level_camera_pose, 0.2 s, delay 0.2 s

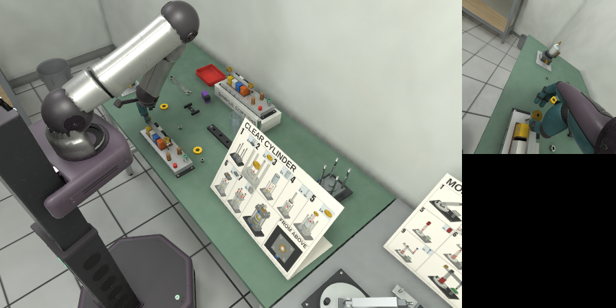R -343 918 1007, -2 100 2, -40 -3 92, 34, tips 16 23 124, 24 72 126, 6 71 125, -10 40 66, -21 39 60. Base. Camera 1009, 0 75 66, 100 0 0
R414730502498600502460497592034t500500500i500500500m500500500r500500500l500500500 B500500500

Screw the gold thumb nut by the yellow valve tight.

R417730501498600500400498507034t499500500i499501500m500501500
